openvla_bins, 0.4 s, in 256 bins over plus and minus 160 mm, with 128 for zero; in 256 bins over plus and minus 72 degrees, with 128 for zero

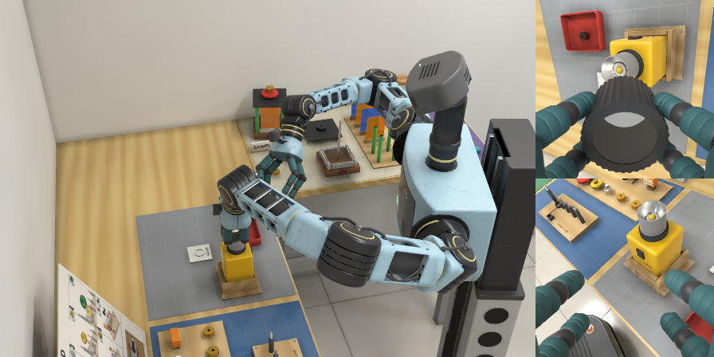R 22 26 1766, -26 95 -19, -84 -13 53, 57, tips 19 -37 131, 19 37 131, -19 36 131, -19 -36 131. L -80 108 1609, -10 42 90, 14 90 -41, 39, tips 18 27 130, 19 -27 130, -19 -26 130, -19 26 131. Base. Camera 1302, -1 -79 -61

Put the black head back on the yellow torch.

133 126 134 128 128 127 130 128 128 128 128 128 128 128 128 128 128 128 128 129 117 163 96 128 114 53 129 124 126 128 133 125 128 133 125 128 123 126 128 128 128
